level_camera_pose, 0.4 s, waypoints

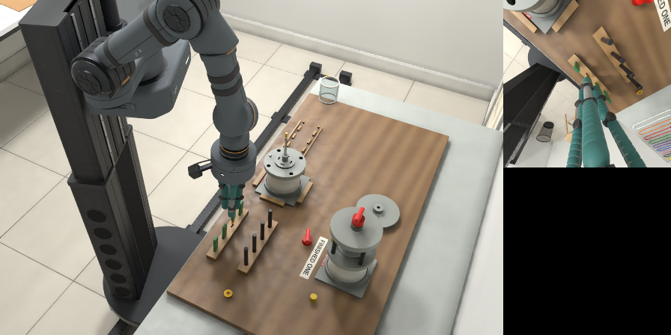R -50 963 799, -6 100 3, 89 7 -45, 17. Base. Camera 1070, 0 72 70, 100 0 0
R488741450494600503589507455017 B500500500

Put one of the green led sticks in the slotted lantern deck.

R498727453496600502600504496014
